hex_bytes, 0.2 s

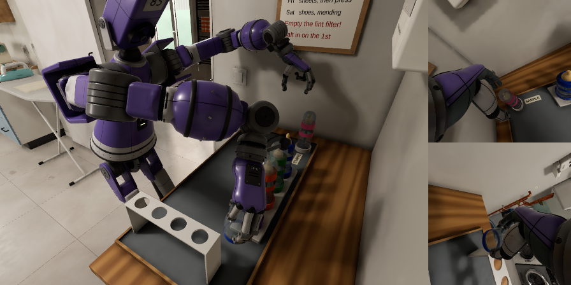R 40 401 319, -34 94 -2, 6 0 -100, 49, tips 15 16 124, 24 80 125, 6 79 125, -11 42 57. L 312 302 869, 0 100 0, -92 0 38, 66, tips 15 -7 124, 24 -87 125, 6 -87 126, -10 -41 66. Base. Camera 1477, -1 53 85, 100 2 0

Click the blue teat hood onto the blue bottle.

8C96DD5D374B7F55E1A4480080080080080080080080080080080C7FA80080080080080080051B800800800800800800800800800800800800800800800
